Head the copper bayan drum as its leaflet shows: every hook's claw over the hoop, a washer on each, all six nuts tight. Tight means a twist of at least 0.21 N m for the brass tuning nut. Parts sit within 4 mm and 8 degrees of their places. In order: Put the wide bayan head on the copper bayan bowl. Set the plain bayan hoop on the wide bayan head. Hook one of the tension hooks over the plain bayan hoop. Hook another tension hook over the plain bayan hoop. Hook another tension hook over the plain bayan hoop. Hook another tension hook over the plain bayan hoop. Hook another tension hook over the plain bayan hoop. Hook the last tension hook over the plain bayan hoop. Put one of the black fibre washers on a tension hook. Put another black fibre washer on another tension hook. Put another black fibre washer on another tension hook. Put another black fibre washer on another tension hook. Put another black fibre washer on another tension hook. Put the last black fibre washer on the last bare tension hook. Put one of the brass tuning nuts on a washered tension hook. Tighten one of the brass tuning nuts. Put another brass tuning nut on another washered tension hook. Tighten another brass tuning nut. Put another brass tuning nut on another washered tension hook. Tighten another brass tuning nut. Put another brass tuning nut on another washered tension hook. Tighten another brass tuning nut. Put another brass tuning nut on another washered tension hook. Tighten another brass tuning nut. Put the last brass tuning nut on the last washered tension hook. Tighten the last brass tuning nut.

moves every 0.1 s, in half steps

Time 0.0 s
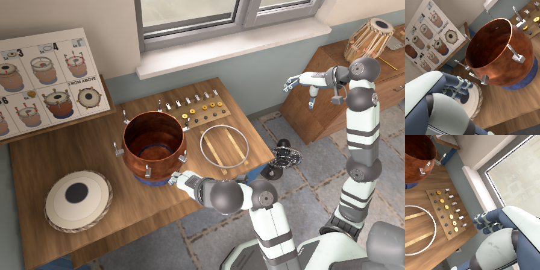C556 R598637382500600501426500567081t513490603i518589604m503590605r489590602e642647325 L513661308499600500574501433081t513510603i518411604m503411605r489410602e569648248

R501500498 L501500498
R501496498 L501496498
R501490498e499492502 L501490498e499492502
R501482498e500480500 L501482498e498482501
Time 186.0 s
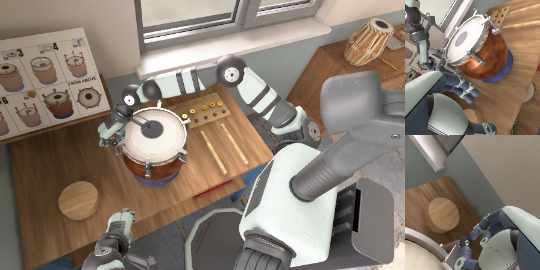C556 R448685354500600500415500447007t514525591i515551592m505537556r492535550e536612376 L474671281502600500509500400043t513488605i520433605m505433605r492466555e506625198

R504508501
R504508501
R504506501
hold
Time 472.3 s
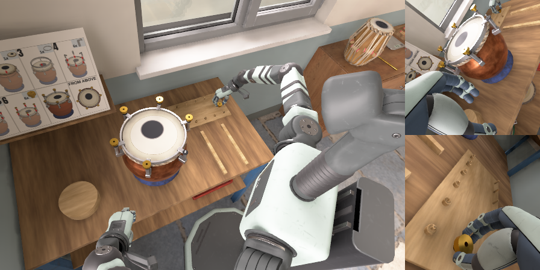C556 R557746461500600500402500478022t513522604i520556605m505556605r492534554e606651423 L474671282502600500509500400043t513488605i520433605m505433605r492466555e506625198

Ri499493498m500493497r500500497
Ri499492498m500492497
Rt501515496i499491498m500491497r500500498
Rr500500498
Rr500500498
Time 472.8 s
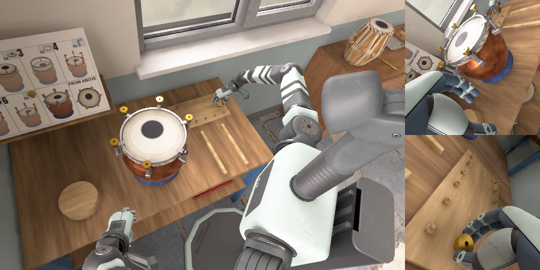C556 R557746461500600500402500478020t513523604i520556605m505555605r492534551e606651423 L474671282502600500509500400043t513488605i520433605m505433605r492466555e506625198

hold
R501494498t501516495i498493498m500492497r500500498
R501482498
R501468498
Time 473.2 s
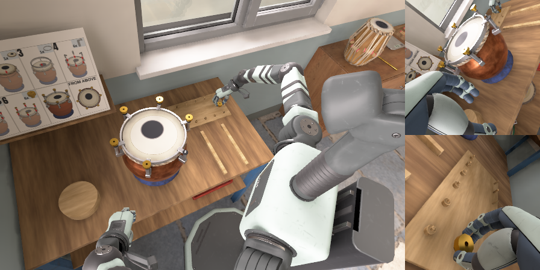C556 R557745461500600500402500478020t513523604i520556605m505555605r492534549e607650423 L474671282502600500509500400043t513488605i520433605m505433605r492466555e506625198

R498454494502498499500r500501498
R496446486502494499500
R491442473500488500500
R488440462500482500500e529490492
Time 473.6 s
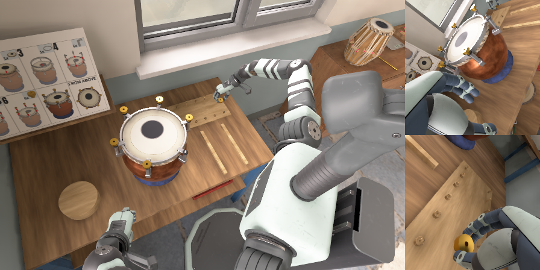C556 R556734458500600500403500474020t513523604i519556605m505555605r492535547e613644422 L474671282502600500509500400043t513488605i520433605m505433605r492466555e506625198

R481432449500476500500r499501499
R475424436500472500500
R470412425500466500500
R468406417500462500500
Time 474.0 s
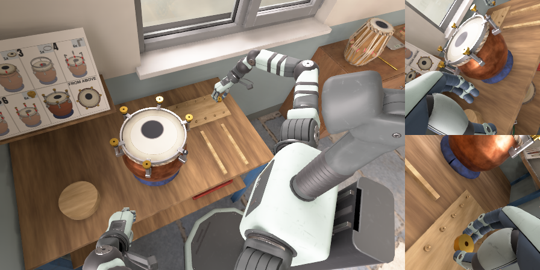C556 R550719445499600500411500454020t513523604i519556605m505555605r491536546e619644420 L474671282502600500509500400043t513488605i520433605m505433605r492467555e506625198

R466402416500462500500
R466402416499462498500
R465402414499460498500
R465404414500460500500
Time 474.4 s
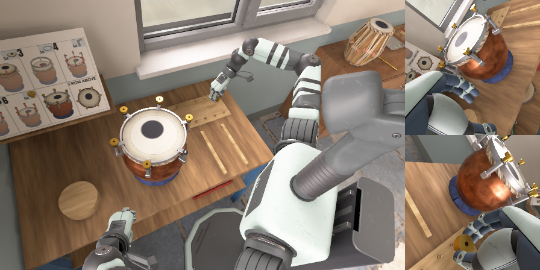C556 R542698428500600501428500431020t513523604i519556605m505555605r491536546e616635420 L474671282502600500509500400043t513488605i520433605m505433605r492466555e506625198

R467406413500462500500
R467408412500462500500
R463416406498460501500
R458428401498460499500
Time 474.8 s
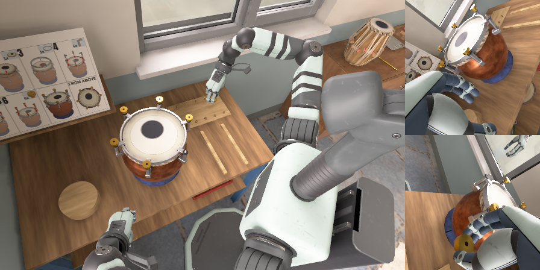C556 R534679409499600501451500413020t513523604i519556605m505555605r491536546e608621418 L474671282502600500509500400043t513488605i520433605m505433605r492466555e506625198

R456442396499458498500
R454456388500458500500e430456483
R451472385498458501500e421468483
R451484385498460501500e413472477
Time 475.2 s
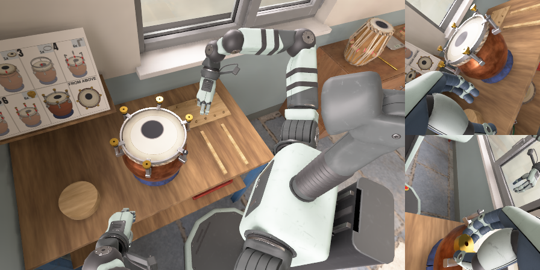C556 R524669385500600501481501402020t513523604i519556605m505555605r491536546e592610414 L474671281502600500509500400043t513488605i520433605m505433605r492466555e506625198

R452496386499462502500e411478474
R454504394499466502500e409486470
R459506407498470501500
R464506418498474501500
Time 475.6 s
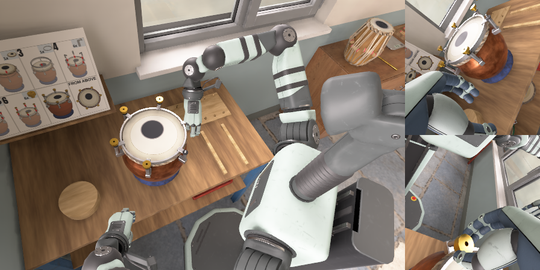C556 R514669362501600501508501400020t513523604i519556605m505555605r491536546e573605407 L474671281502600500509500400043t513488605i520433605m505433605r492466555e506625198

R472508433499480502500
R478510448499484502500t500516496i500492498
R487516466499488502500
R495520483
